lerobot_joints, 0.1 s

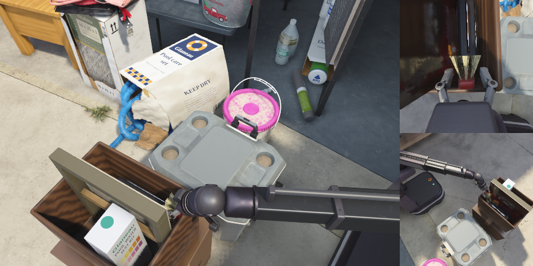R joints 56 152 152 -18 -59 31, 504 -761 760, 7 -58 -81, -99 -14 1, 50. Torso joints 419. Camera 743 -475 1577, -48 -38 -79, -62 79 -1
{"j1.pos": 55.9, "j2.pos": 151.6, "j3.pos": 151.6, "j4.pos": -17.9, "j5.pos": -58.7, "j6.pos": 31.3, "grip.pos": 71, "t1.pos": 419.1}

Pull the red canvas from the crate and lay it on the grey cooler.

{"j1.pos": 55.8, "j2.pos": 151.1, "j3.pos": 151.1, "j4.pos": -18.1, "j5.pos": -58.4, "j6.pos": 31.4, "grip.pos": 71, "t1.pos": 447.0}
